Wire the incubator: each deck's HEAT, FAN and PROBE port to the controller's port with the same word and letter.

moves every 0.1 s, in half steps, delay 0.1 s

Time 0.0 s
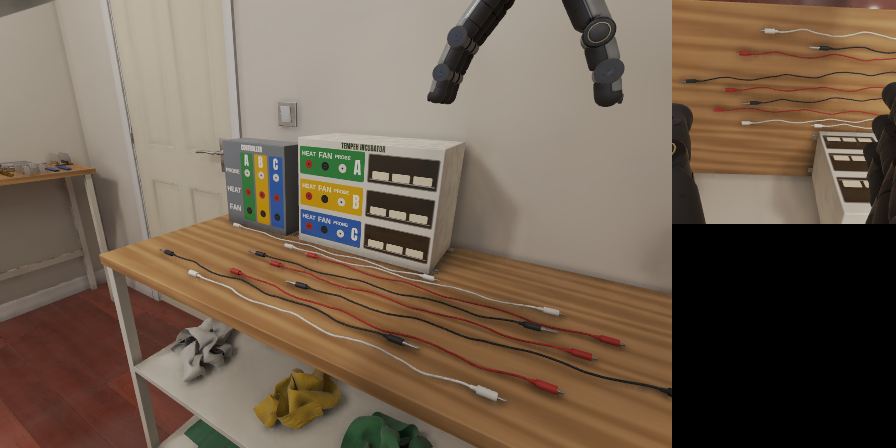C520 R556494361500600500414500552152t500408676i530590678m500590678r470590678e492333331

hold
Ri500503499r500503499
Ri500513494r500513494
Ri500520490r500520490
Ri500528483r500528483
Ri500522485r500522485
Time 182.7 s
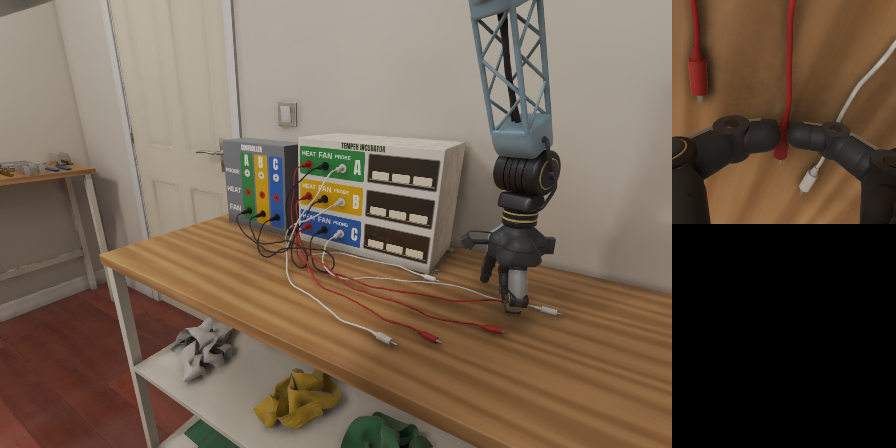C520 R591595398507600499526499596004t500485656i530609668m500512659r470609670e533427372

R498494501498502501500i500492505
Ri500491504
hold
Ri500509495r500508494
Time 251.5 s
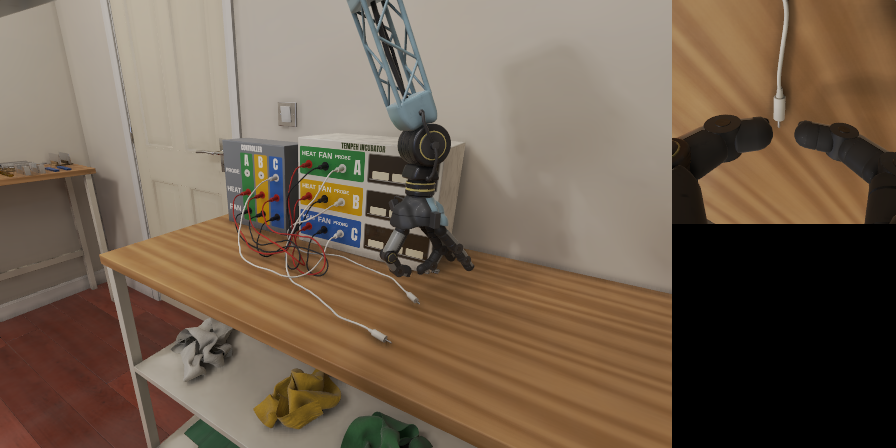C520 R545587413502600493593500537016t500479658i530625657m500519660r470624657e490416406

R493550498502484499500
R495562496502486499500
R496554498503492500500
R496542498500496500500
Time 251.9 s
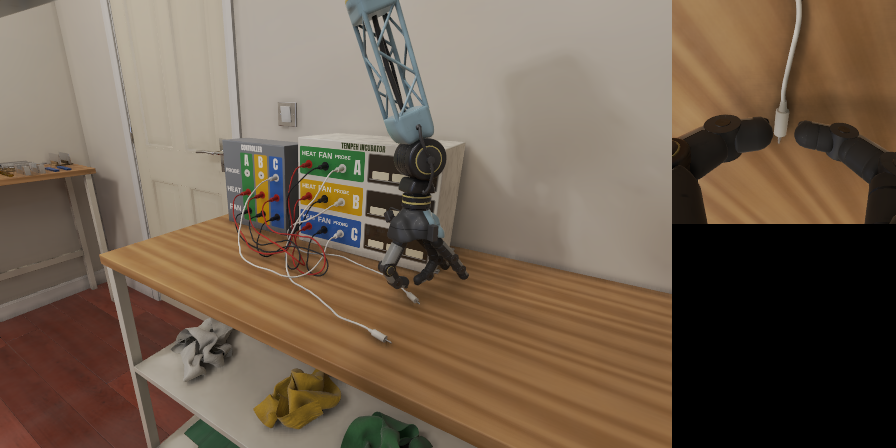C520 R544596413503600494590500544016t500479658i530625657m500519660r470624657e493422405

R499528498500498500500
R500514500
hold
Rt500500501m500500501
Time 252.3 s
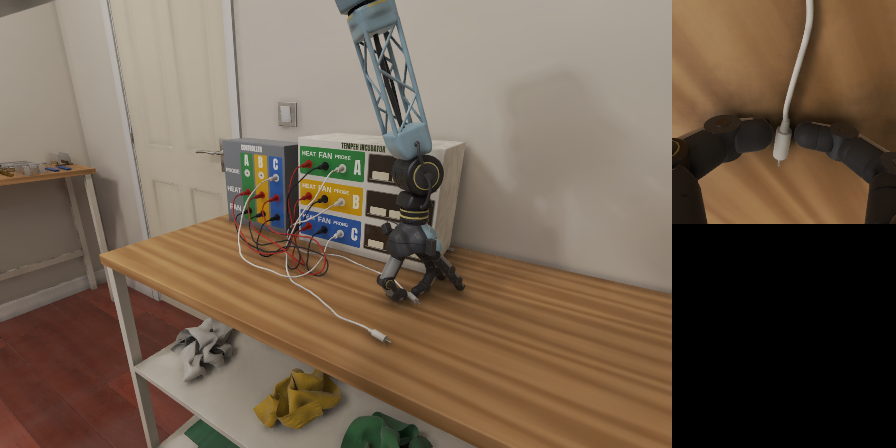C520 R543602413503600494589500546016t500479657i530625657m500518659r470624657e494428405

hold
Rt500504499i500497503m500494498r500497502
Rt500511495i500494505m500483491r500493506
R500504500t500518490i500493506m500473483r500492506
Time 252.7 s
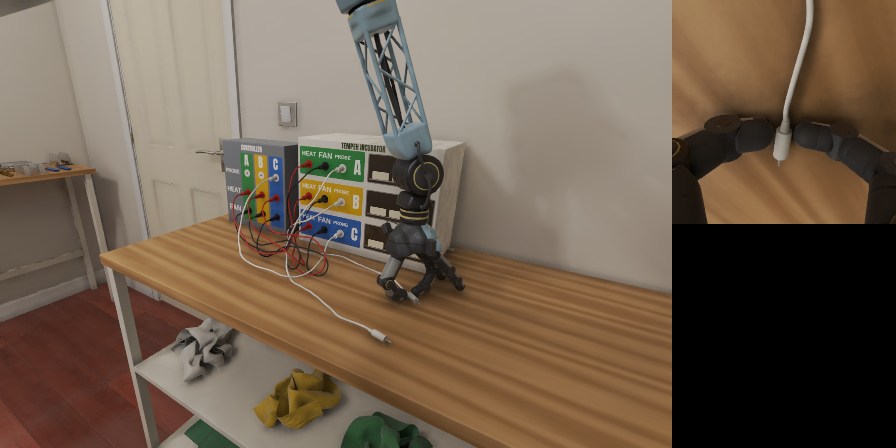C520 R543602413503600494589500546014t500480657i530625657m500517659r470624658e495428405

Rt500519488i500492507m500473481r500492506
R499502498t500519489m500473482r500492506
Ri500492506m500472481r500492505
R498504497t500519489i500490508m500471480r500492505
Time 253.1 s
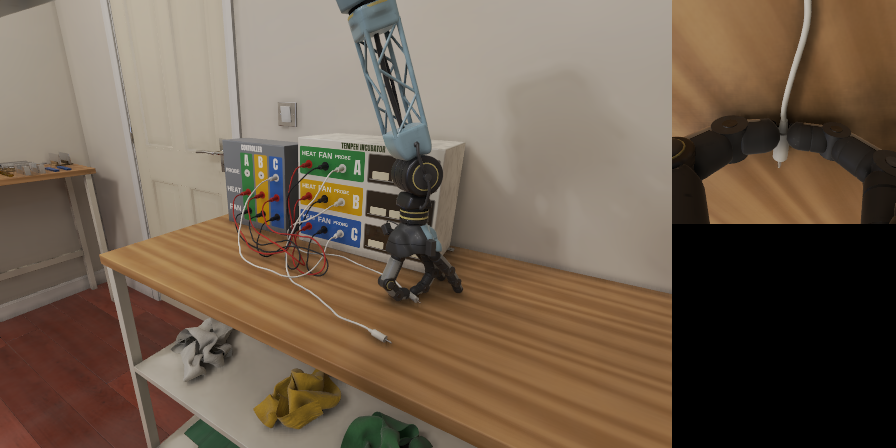C520 R544602413504600495589499545004t500485655i530622660m500512657r470616663e495427405

R498506497m500470479r500492505
Ri500492506m500470478r500492505
R496498498i500491507r500492505e489502506
R495488496e486498508
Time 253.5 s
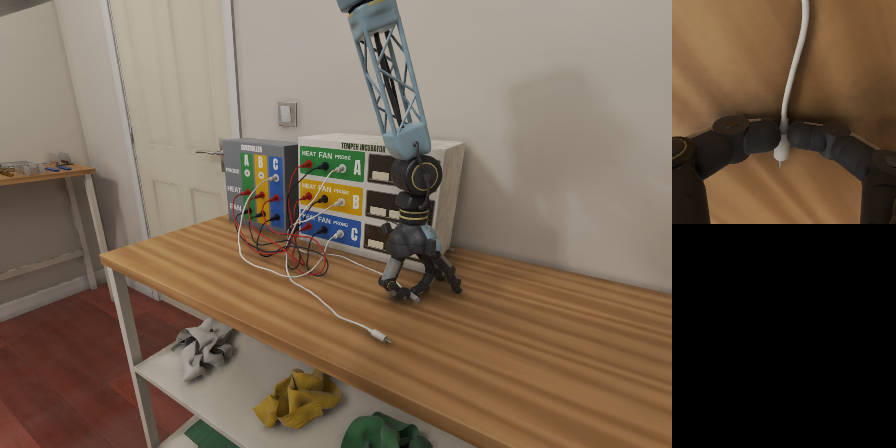C520 R544602413505600495589498546004t500485656i530619662m500512658r470613665e495427404

R494474499r500492505e486482505
R497464502i500492506r500493504
R499462506r500494504
R498470504r500494503
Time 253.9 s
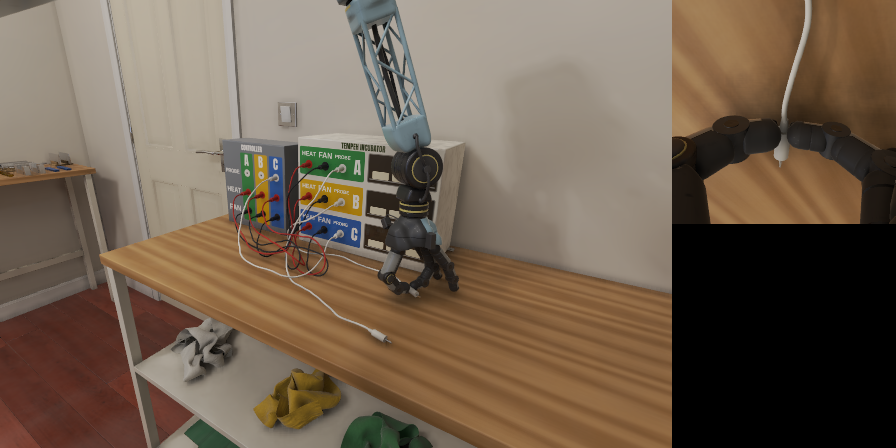C520 R543597413504600494589499546004t500485656i530611668m500512658r470604671e493423405

R497484502r500494503
Rr500494503
hold
hold
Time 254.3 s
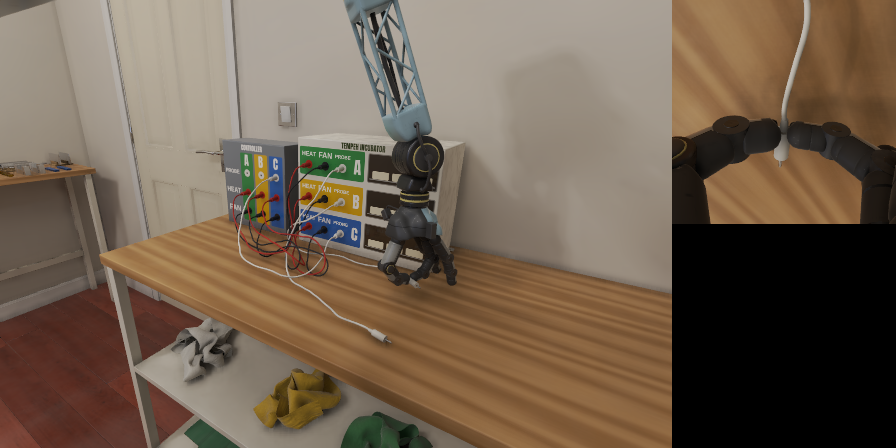C520 R543593414503600494589500546004t500485656i530608670m500512658r470597675e491420405

Ri500509493r500514493
Ri500510493r500520488
Ri500511491r500520488
Ri500513489r500518487
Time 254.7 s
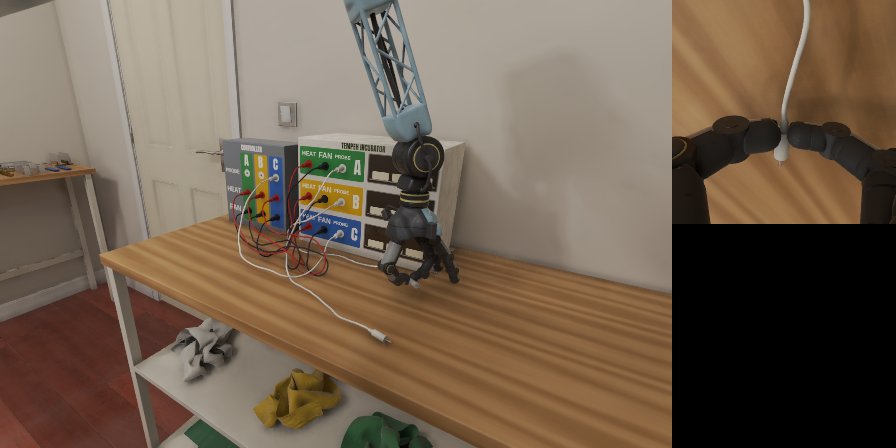C520 R543593414503600494589500546004t500485656i530615665m500512658r470610668e491420405

Rr500513490
Rr500509493
Ri500502498
hold
hold
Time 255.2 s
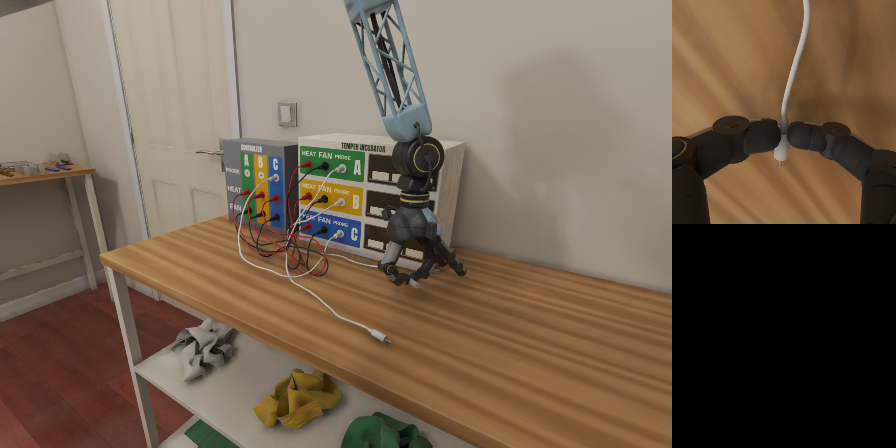C520 R543593414503600494589500546004t500485656i530626656m500512658r470626656e491420405

R492472506
R483442510
R470418497
R461410474498496501500
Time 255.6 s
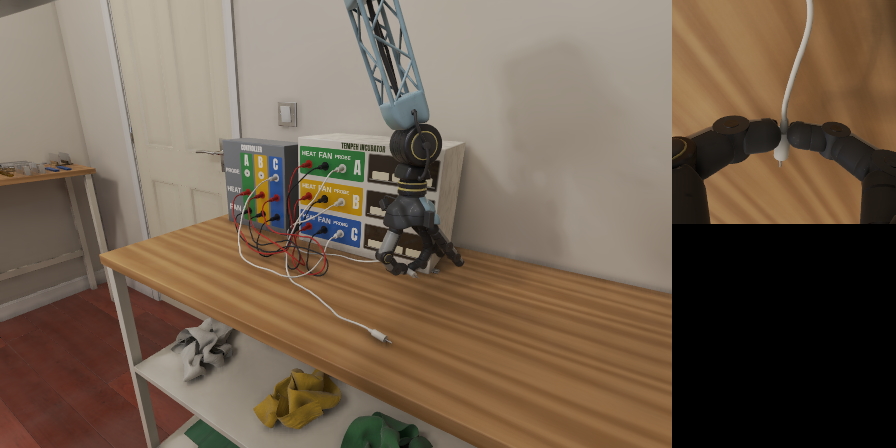C520 R541585415503600494589500546004t500485656i530626655m500512658r470625657e489415406

R453400450498484501500
R447396432497470502500e484380462
R443396420495460504500e482380453
R438398424494456505500
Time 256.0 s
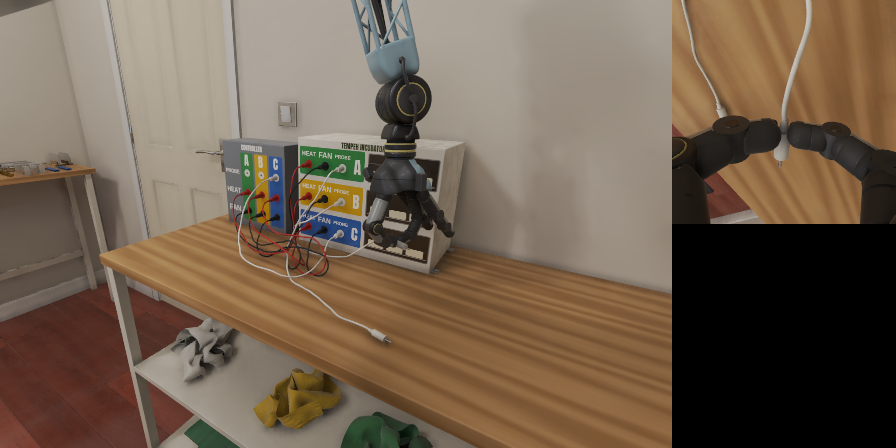C520 R531565404504600494581500558004t500485656i530626655m500512658r470625657e486392400

R422408443492454506500
R401422472492452506500
R382452513491448504500
R376478548490446503500
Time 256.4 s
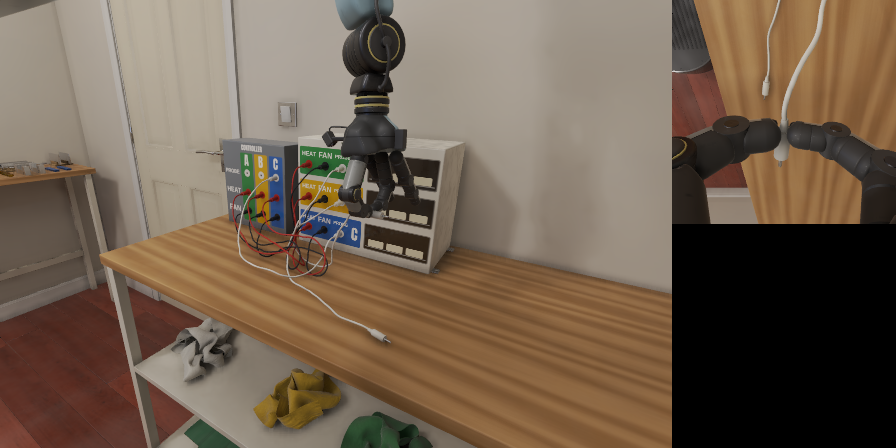C520 R513547395504600492557504582004t500485656i530626655m500512658r470625657e478370391

R375496566490446503500e383500538
R378500571491446502500e399502528
R383502568493446500500e406502521
R384500569493444500500e397506520
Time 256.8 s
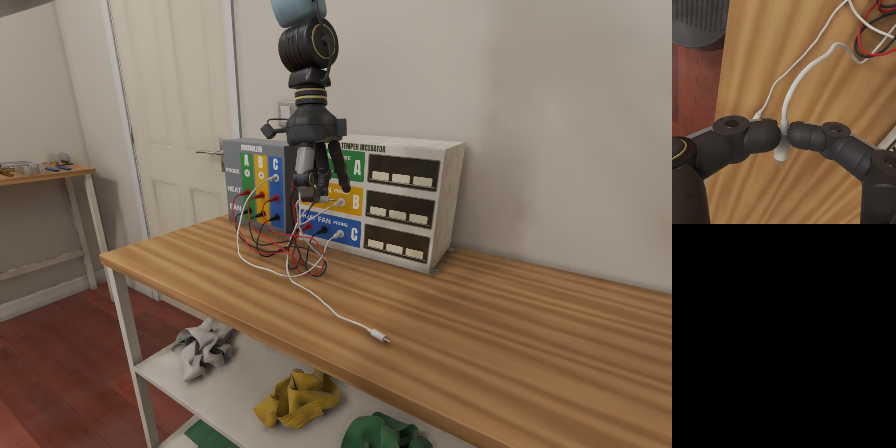C520 R488545408507599488521510597004t500485656i530626655m500512658r470625657e455367396

R383500570493444500500
R381500572493446498500
R382502569493446498500
R380500570493444498500
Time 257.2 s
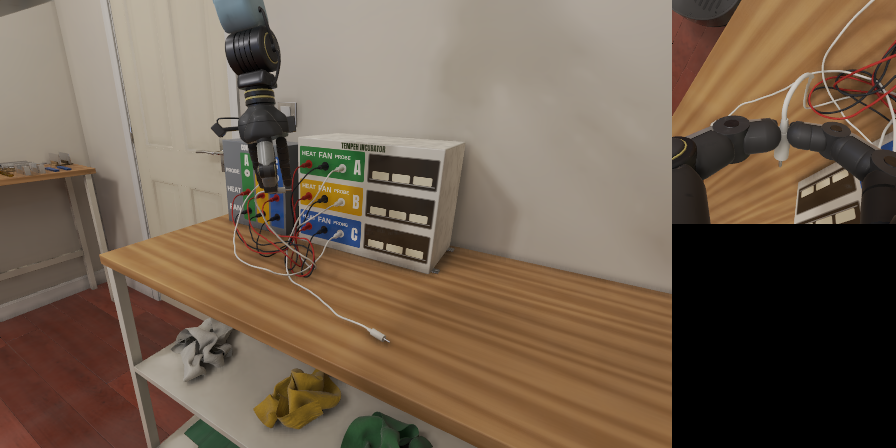C520 R463545423514598487482516597004t500485656i530626655m500512658r470625657e432369400

R378500571495444496500
R377500572496446495500
R389500568498452497500
R411502564498460497500
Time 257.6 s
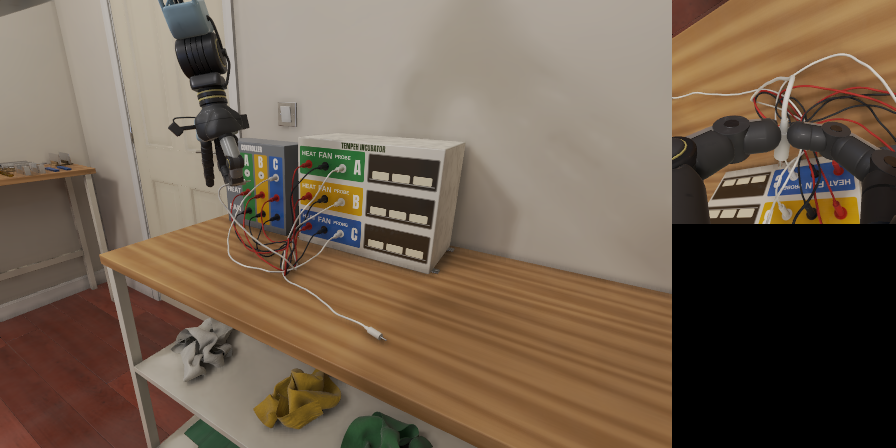C520 R438546437521597489446521582004t500485656i530626655m500512658r470625657e409372400

R440502553499470498500
R457502540499480498500e466516498
R476500521500488500500e478510497
R489498508e490502497
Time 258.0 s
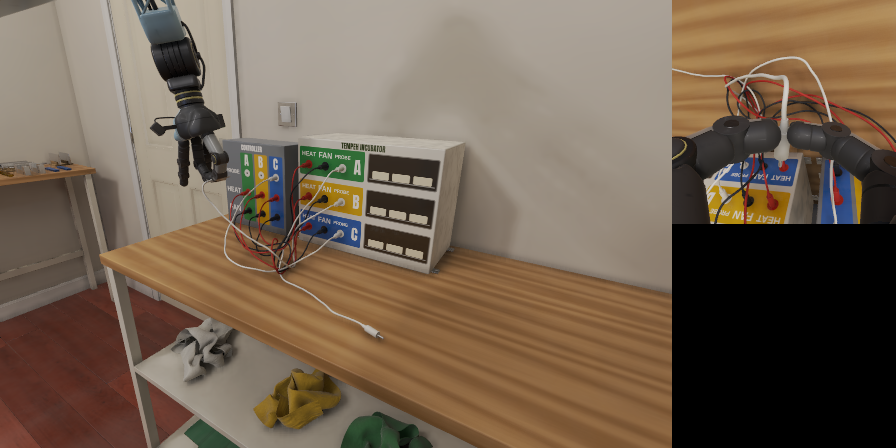C520 R426546448525597492431523569004t500485656i530626655m500512658r470625657e398377399

Re500498500
hold
hold
hold
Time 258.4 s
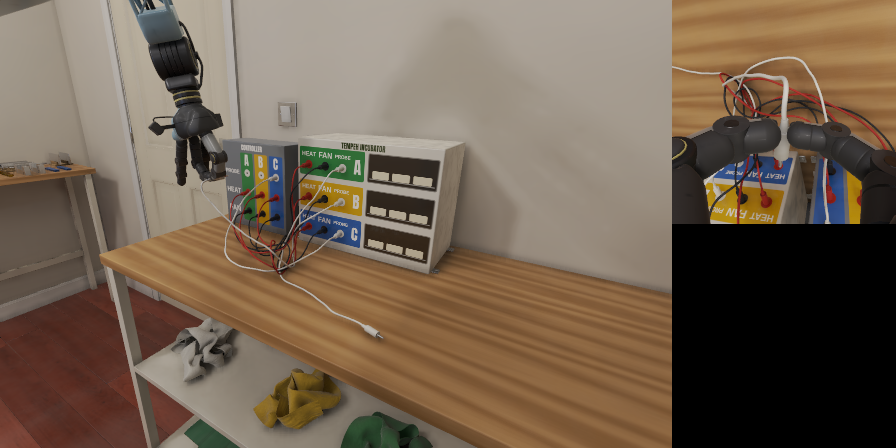C520 R425546448524597493430523568004t500485656i530626655m500512658r470625657e397377399

R502502526
R505506556500496500500
R504510582499490498500
R502512596499484498500
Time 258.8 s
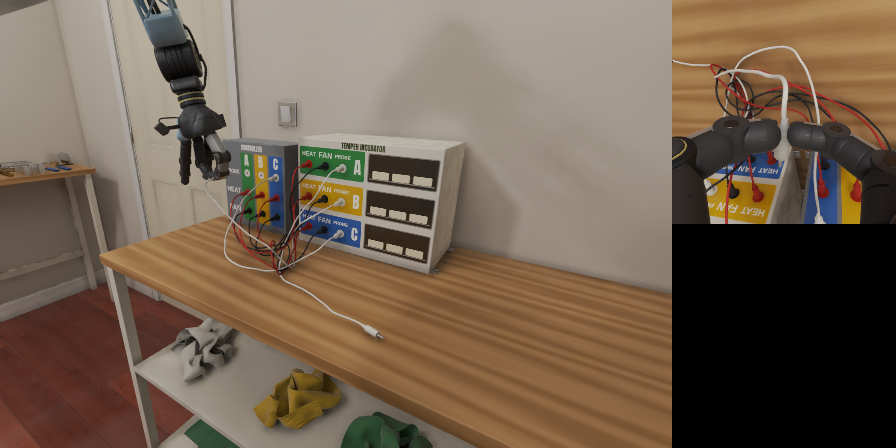C520 R425547455525597493429523567004t500485656i530626655m500512658r470625657e398379401

R503514610500480497500
R506516621500476497500
R510520617500476497500
R515522606500478497500
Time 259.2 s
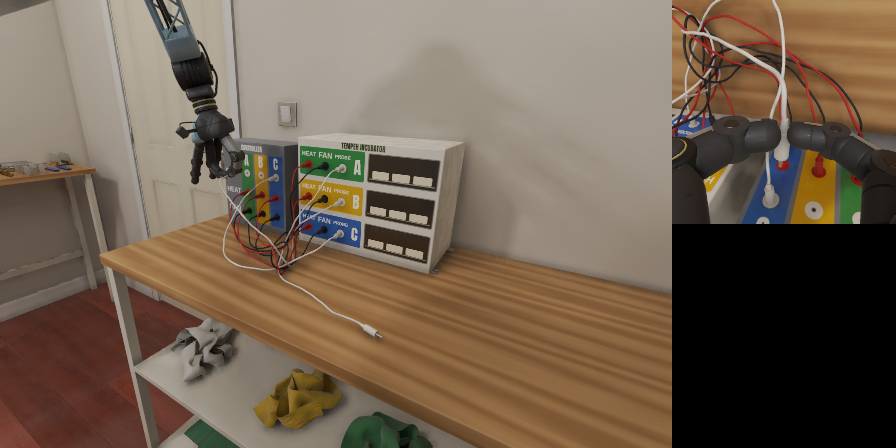C520 R426550479528596496421525555004t500485656i530626655m500512658r470625657e402392408

R519524586502484499500
R522524569503490500500
R522522549
R517516532
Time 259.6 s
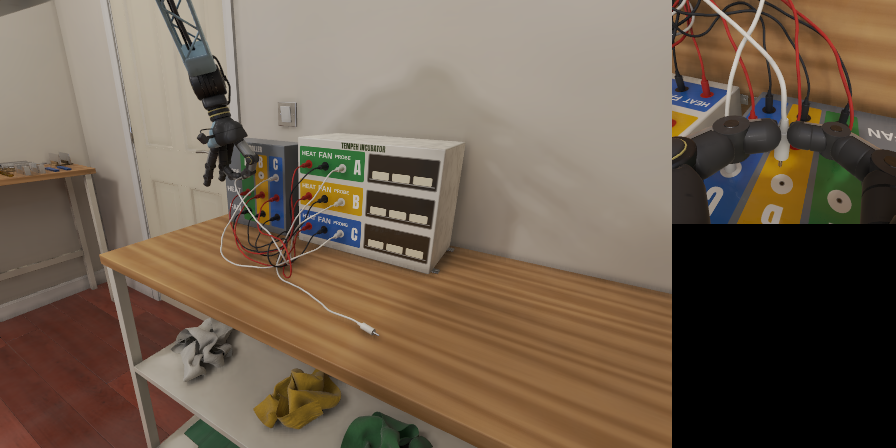C520 R430555496529596498416526547004t500485656i530626655m500512658r470625657e408406414

R509508516
hold
hold
hold
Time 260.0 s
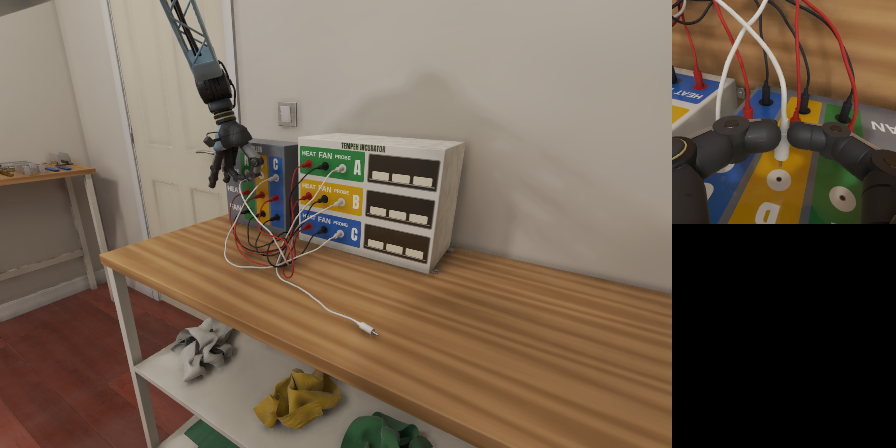C520 R432556499529596499416526547004t500485656i530626655m500512658r470625657e410411416

hold
hold
R506500511
R513500520500498500500
R514502522
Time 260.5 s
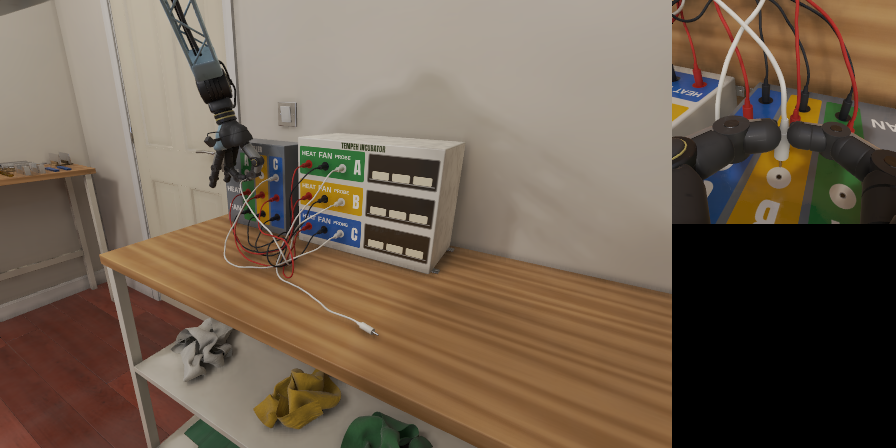C520 R432556501529596499416526547004t500485656i530626655m500512658r470625657e410411416

R511502514
R507500512
R507496512502500499500
R506496511505498496500
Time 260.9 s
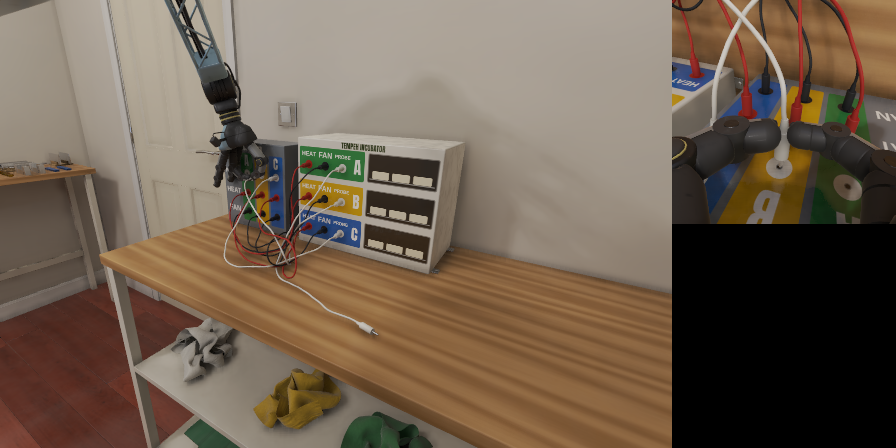C520 R434557504529596499415526546004t500485656i530626655m500512658r470625657e413414417

R504492509509494496500
R502488509509492496500
R501486512509492496500
R505488514509492496500
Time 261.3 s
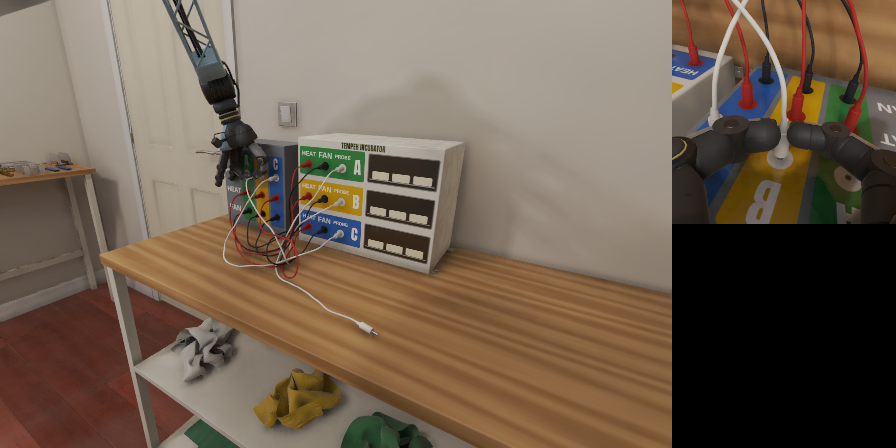C520 R435556505531595505414526544004t500485657i530626655m500512659r470625657e411413416

R507488520509490496500
R510488523
R511492522
Rr500506494
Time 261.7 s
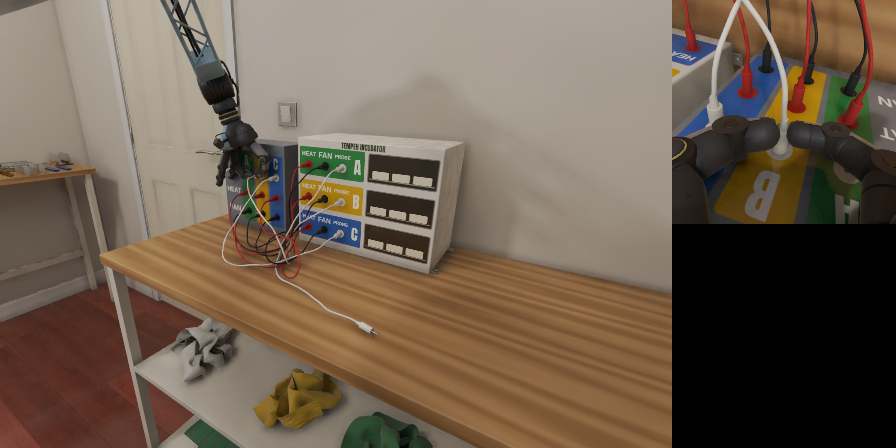C520 R436555507533594509413526541005t500484658i530626655m500512659r470625657e409412416

hold
R506494511
R503498508r500502498
R502498506
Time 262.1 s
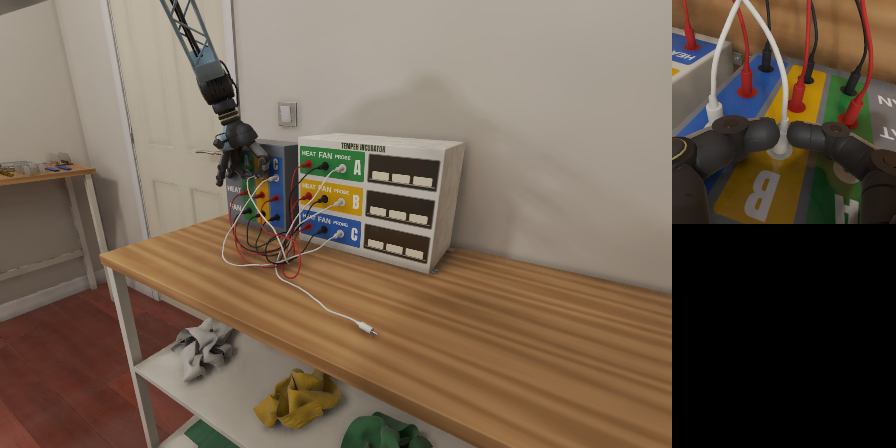C520 R436555507533594510413526541005t500484658i530626655m500512659r470630651e409412416

Rr500497503
hold
R505498506
R505498506500498500500t500515491m500476484r500498502
R502500503t500505497m500491495r500501500
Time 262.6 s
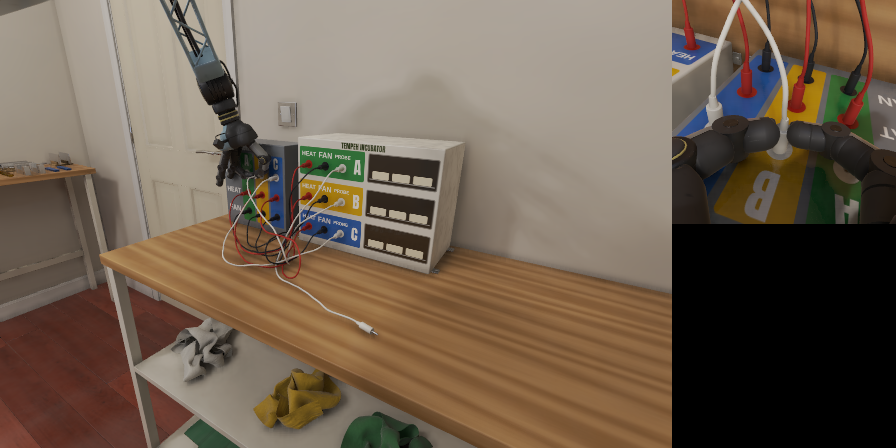C520 R436555507533594510413526541005t500484658i530626655m500512659r470628654e409411416

R503500500t500499500m500499500r500501499
R502500499m500501500
R499498498t500499500
R489480488t500499500m500501500
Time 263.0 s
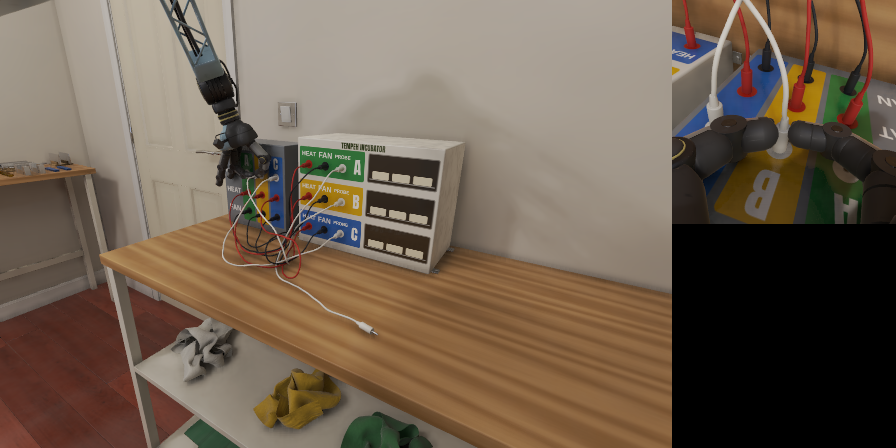C520 R436555507533594510413526541007t500483658i530626655m500514659r470627655e409411416

R476460475t500497500m500503500e471454482
R464446452500502500500t500495500m500504500r500501499
R466450428500506500500t500496500i500499501m500504500r500499501
R495452406500518503500t500498500r500498502
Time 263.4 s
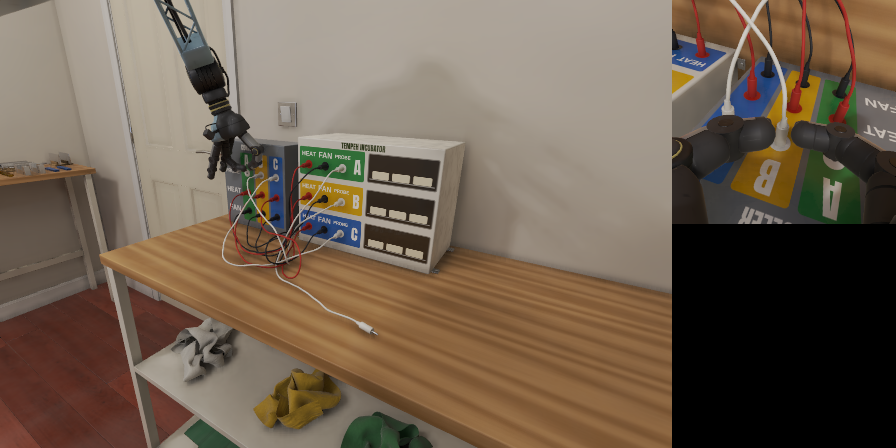C520 R431547500533594510413526541013t500480658i530626655m500517659r470627654e404402412

R528452391499530506500
R555450386499538506500i500499501
R564452389499542506500r500499501
R567454390499546508500
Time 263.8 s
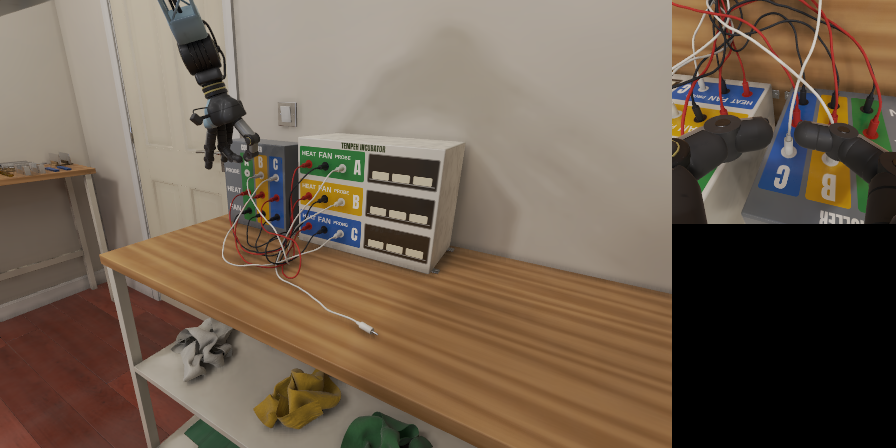C520 R437537478531595505423522559016t500479658i530625656m500518660r470626656e402384404

R573458390499550508500
R581464392500552507500
R585474394500554507500e552450476
R592486399502554509500e561460482
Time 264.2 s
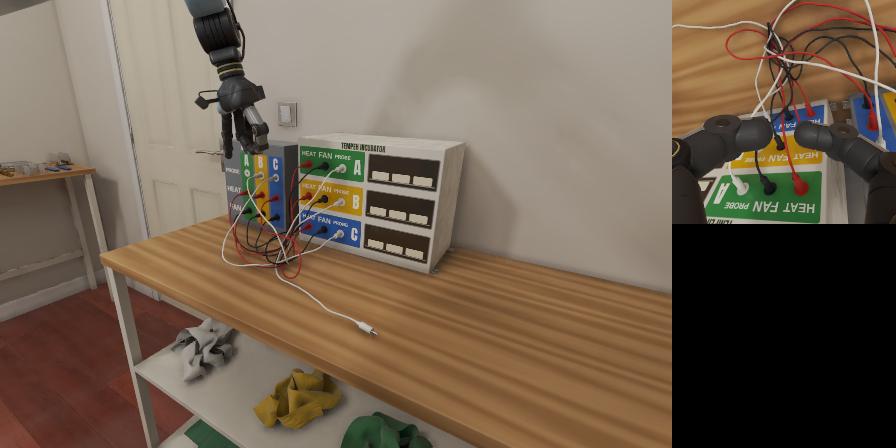C520 R452529456526597497446517583016t500479658i530625657m500518660r470625657e410368397

R597494402503554508500e573468488
R601498402503556508500e582472489
R600500403505556506500
R597508402506554505500
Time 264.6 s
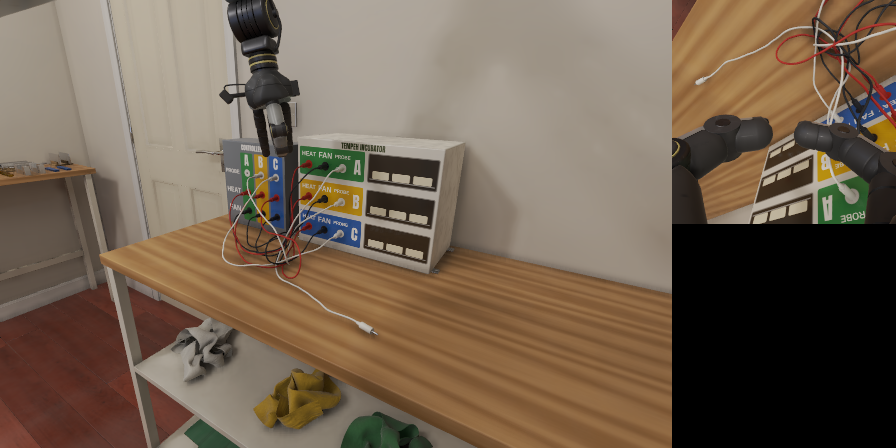C520 R472528435518598491482512598016t500479658i530625657m500518660r470625657e425361394

R594518405506552505500
R586540411506552505500
R576562418507550502500
R565582426507546502500
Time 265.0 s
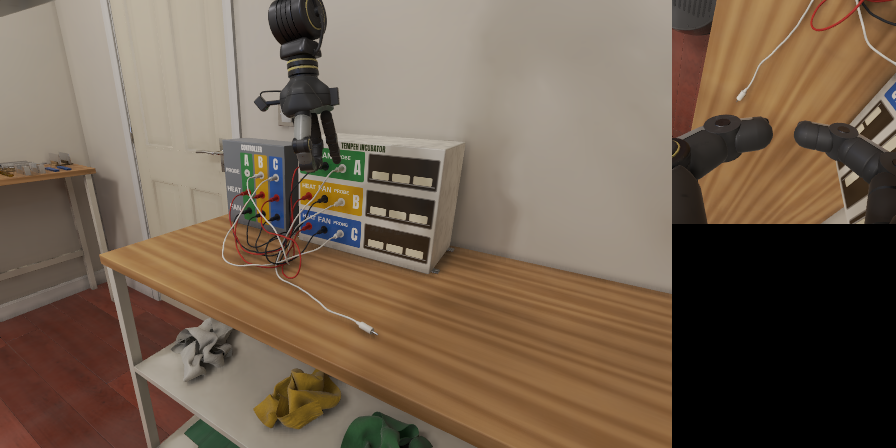C520 R490534416510599491519507598016t500479658i530625657m500518660r470625657e445359392

R556592431507544502500
R554594435507540502500
R550592437507538500500
R547590440507534500500
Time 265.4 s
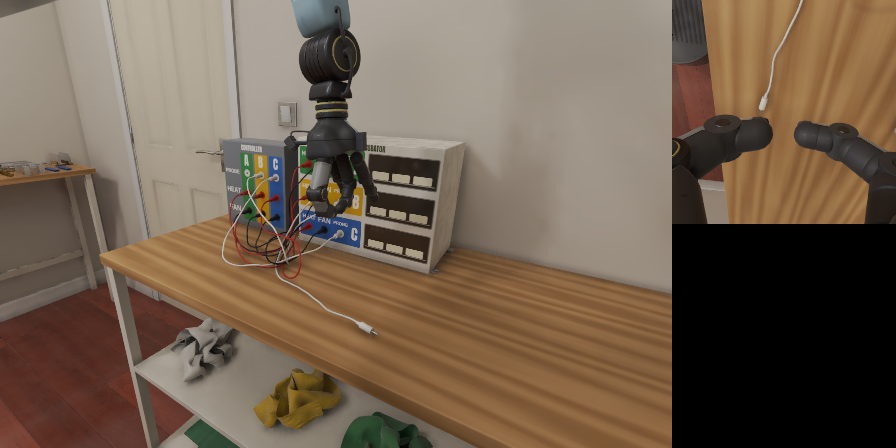C520 R502553402507599492548503587016t500479658i530625657m500518660r470625657e469370395

R546590438507530500500
R549590438504524499500
R549586438503514500500
R544578445
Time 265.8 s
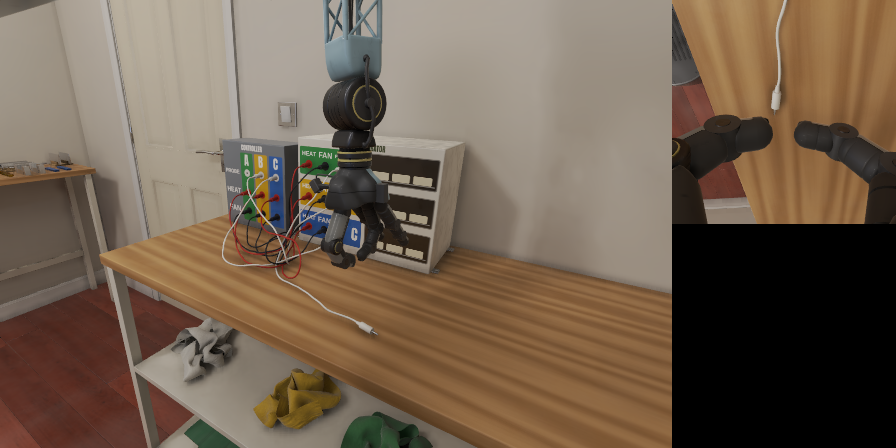C520 R512572389506600494565500576016t500479658i530625657m500518660r470625657e494386392

R538566454
R531552462
R523538470
R516524481
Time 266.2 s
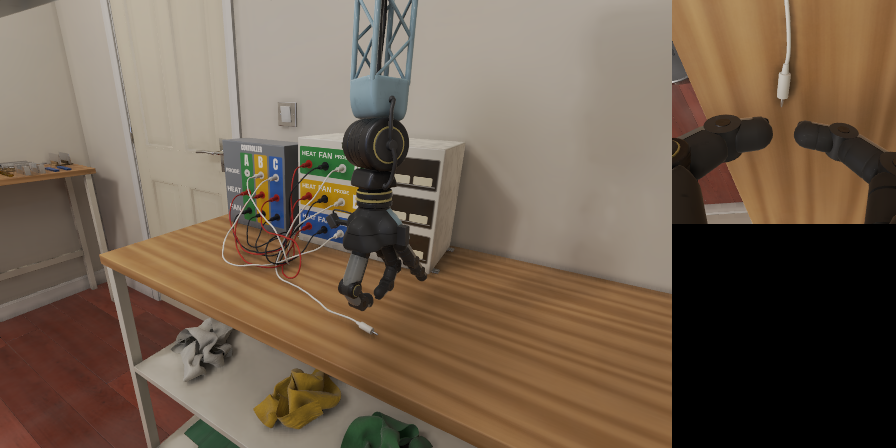C520 R520585380505600495566500575016t500479658i530625657m500518660r470625657e511399386

R507512490
R502502496
hold
hold
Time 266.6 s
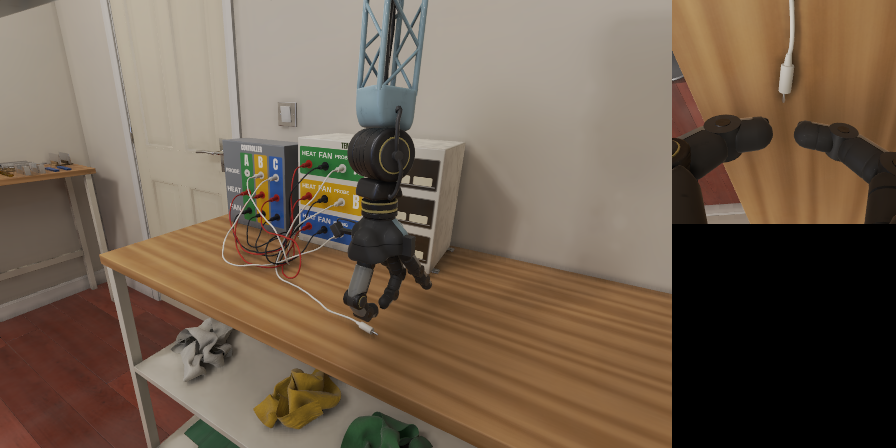C520 R521588378505600495566500575016t500479658i530625657m500518660r470625657e515403384

R485520514500498500500e497520510
R470542527500496500500
R466556531
R475554526502498499500
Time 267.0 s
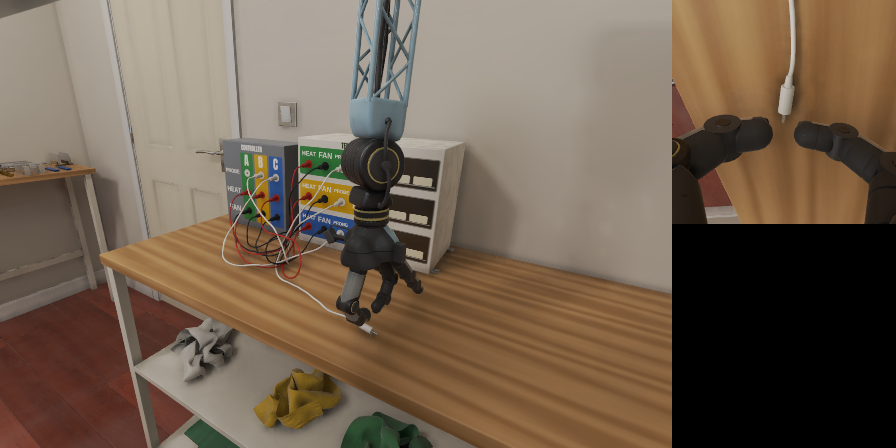C520 R517593381505600495564500577016t500479658i530625657m500518660r470625657e514407387

R485546514
R495532504
R498516501
hold
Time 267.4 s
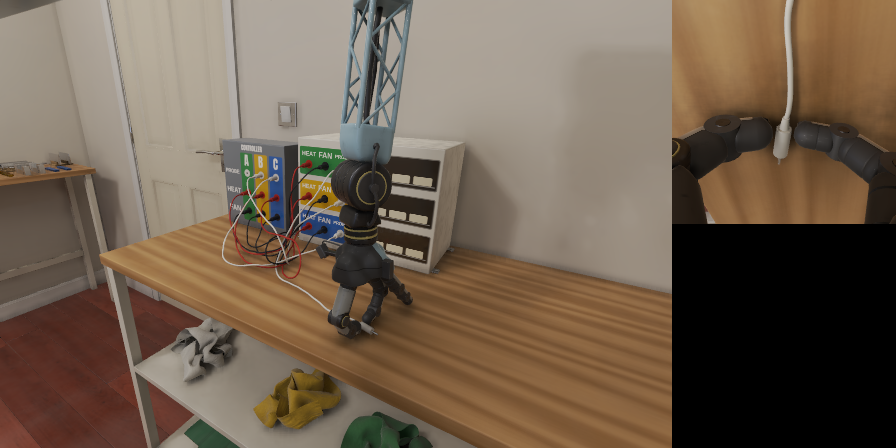C520 R515602384506600495564500577016t500479657i530625657m500518659r470625657e513416390

Rt500500501m500501501
hold
Rt500501501m500499501
Rt500504501m500496501
R502504499
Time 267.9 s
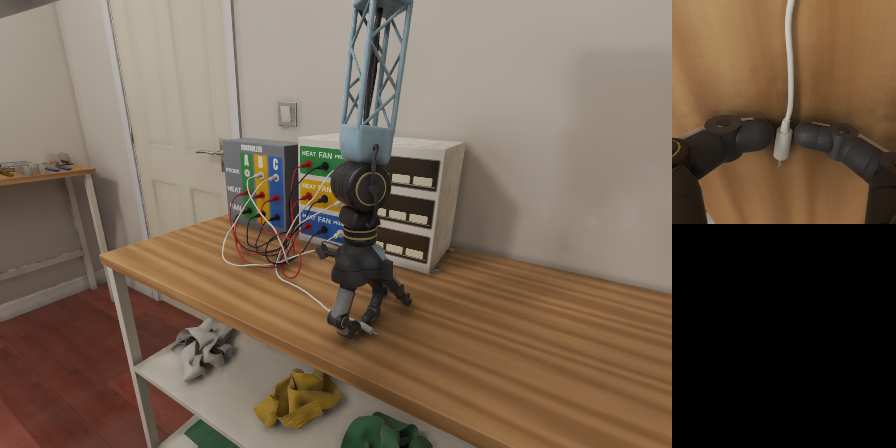C520 R514602384506600496564500577015t500480657i530625657m500518659r470625657e513417390

Rt500504500m500496500
Rt500503501m500499501
Rt500505497i500497503m500489494r500498502
Rt500513492i500494505m500477485r500494505
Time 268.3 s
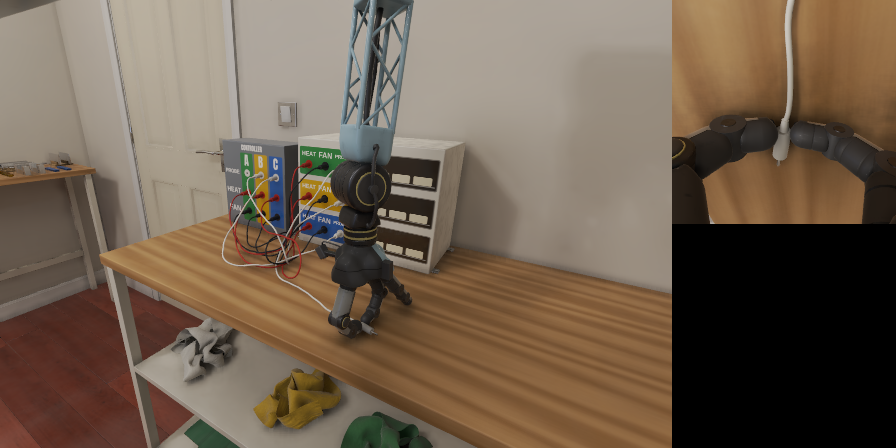C520 R514602384506600496564500577009t500483657i530625657m500515660r470625657e513417390

Rt500519486i500493506m500468476r500491508
Rt500518488i500492506m500471479r500492507
Rt500519488i500492506m500470479r500492506
R499504498t500519488r500492506
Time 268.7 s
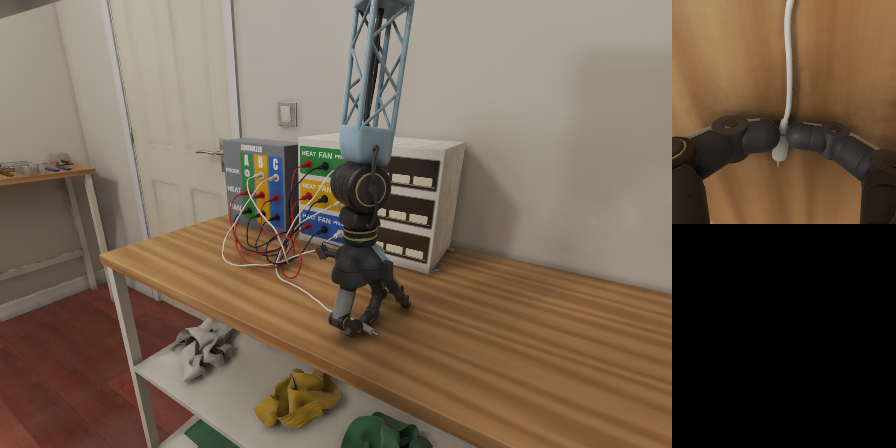C520 R515602384506600497564499577004t500485656i530622659m500512658r470619662e514417390

Ri500492506r500492506
Ri500492506
R498496497495500504500
R495486496
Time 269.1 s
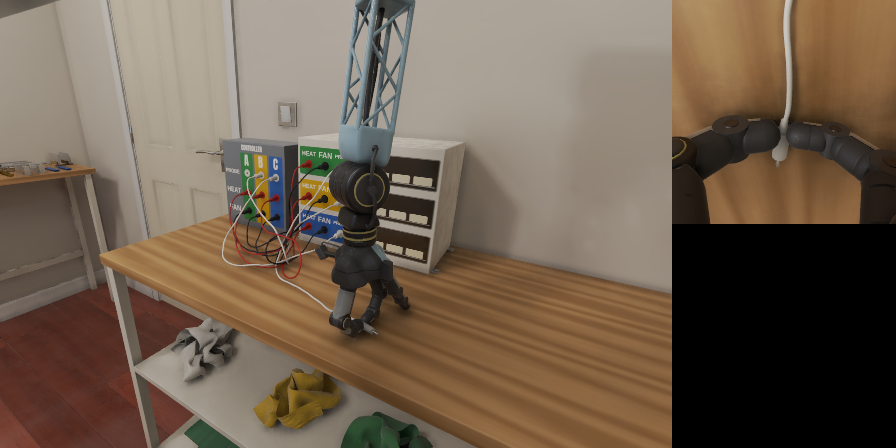C520 R515602385508600498564497577004t500485656i530619661m500512658r470614666e514417389

R494472499i500492506r500495503
R496464501i500492505r500497502
R498462504i500492505
R498470504i500492505r500497502
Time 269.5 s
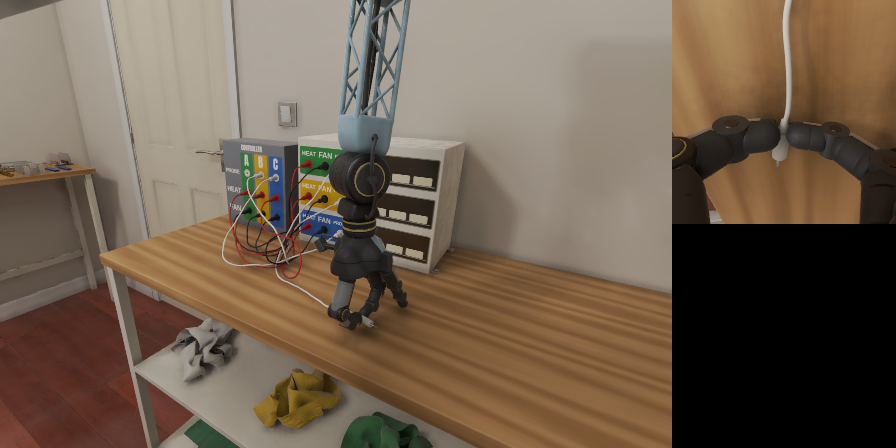C520 R514597384506600496564499577004t500485656i530611668m500512658r470608670e512412390

R498482501i500492505r500498501
Ri500492505
R499500498i500493504r500499500
Rr500497501
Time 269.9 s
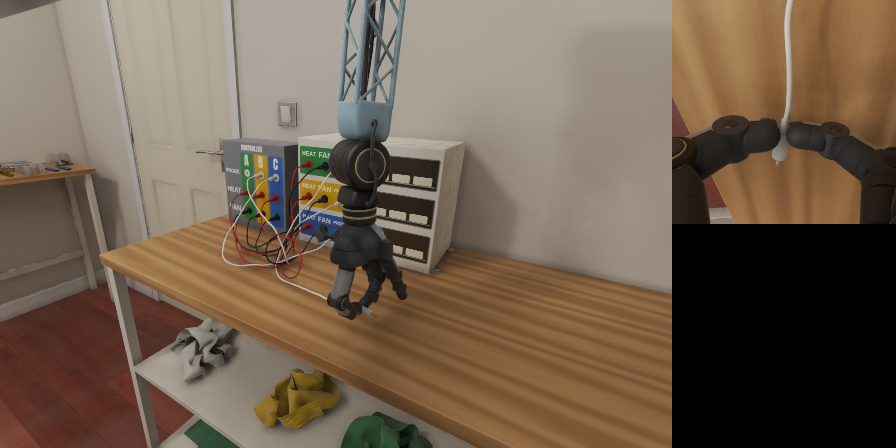C520 R514593385506600495564500577004t500485656i530601673m500512658r470606672e510408390

Ri500509494r500509494
Ri500520487r500519486
Ri500520487r500519486
Ri500518487r500514489
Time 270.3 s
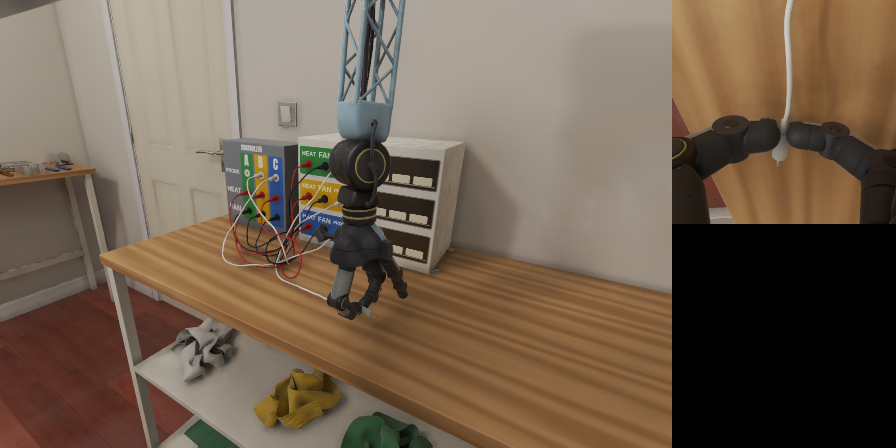C520 R514593385506600495564500577004t500485656i530606670m500512658r470613667e510408391

Ri500512490
Ri500508493
hold
hold
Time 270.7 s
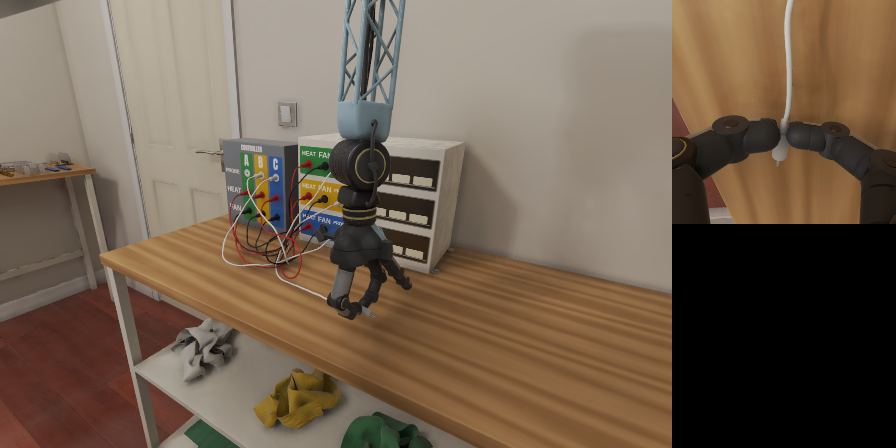C520 R514593385506600495564500577004t500485656i530624657m500512658r470625657e510408391

hold
hold
R497474512
R490446527
R480422540500498500500
